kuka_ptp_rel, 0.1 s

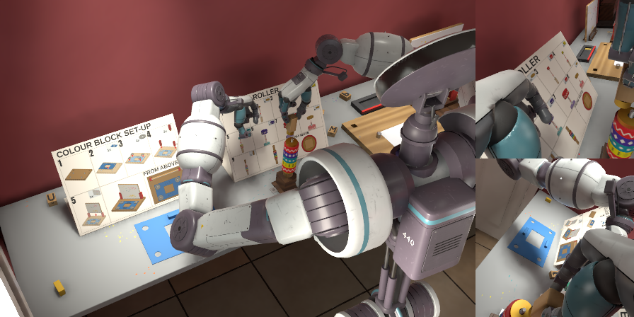R joints 81 44 -78 106 99 -62 -33, 587 -29 314, 1 1 -100, 0 100 1, 10, tips 22 36 153, 24 77 155, 9 55 79. L joints 43 28 -27 95 71 -81 -2, 659 79 238, -29 -30 -91, -72 70 0, 34, tips 24 -21 138, 23 -95 140, 9 -54 92. Torso joints 569. Base. Camera -611 716 1467, 65 -30 -70, -40 -92 2

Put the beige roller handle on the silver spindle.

R: PTP_REL {A1 -0.17, A2 0.21, A3 -0.05, A4 0.59, A5 -0.30, A6 0.17, A7 0.39}
R: GRIP(0.0)
L: PTP_REL {A1 0.02, A2 -0.01, A3 0.00, A4 -0.08, A5 0.02, A6 0.00, A7 -0.05}
